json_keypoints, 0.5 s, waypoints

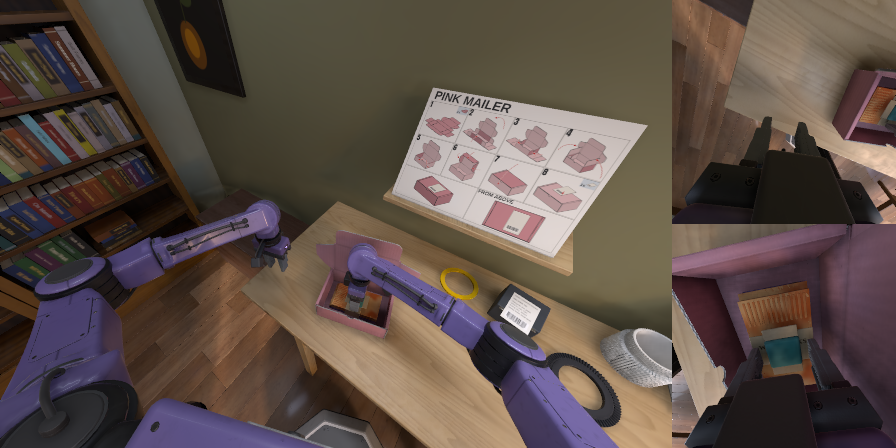R 497 29 55, 0 0 -100, 99 -11 0, 65. L 501 292 155, 0 0 -100, -12 -99 0, 35. Base. Camera 129 18 767, 68 16 -71, 22 -98 0
{"right": {"points": [497.0, 28.5, 174.8, 454.6, 33.6, 54.9, 539.0, 23.9, 54.8]}, "left": {"points": [501.0, 291.7, 274.8, 497.4, 264.6, 154.8, 504.1, 318.9, 154.8]}, "base": [0.0, 0.0, 0.000]}

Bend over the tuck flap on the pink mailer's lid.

{"right": {"points": [494.7, 28.8, 206.8, 452.1, 33.9, 87.0, 536.4, 24.2, 86.7]}, "left": {"points": [494.2, 275.1, 301.5, 487.7, 238.4, 184.2, 513.9, 286.4, 180.6]}, "base": [-0.1, 0.0, 0.000]}
